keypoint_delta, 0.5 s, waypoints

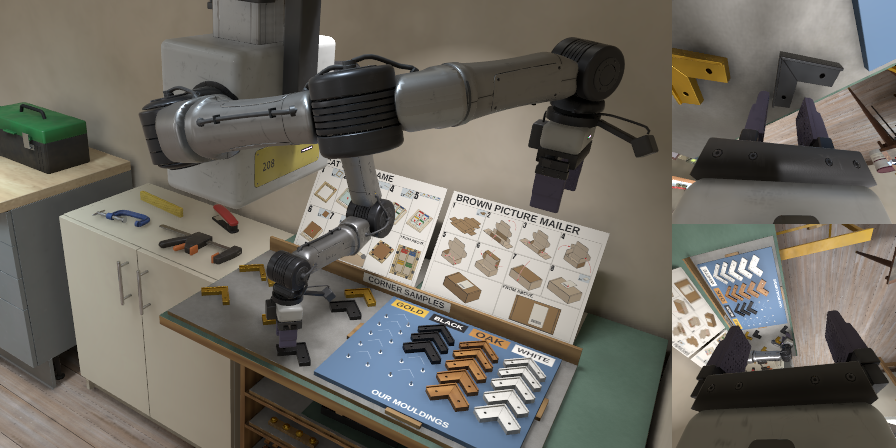R 338 313 816, 0 100 0, -53 0 -85, 94. L -56 843 1157, 0 100 0, 22 0 -97, 36. Base. Camera 902, 3 43 90, 100 -7 0

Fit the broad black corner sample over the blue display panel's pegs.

R500500500 L501532500500499499500499499
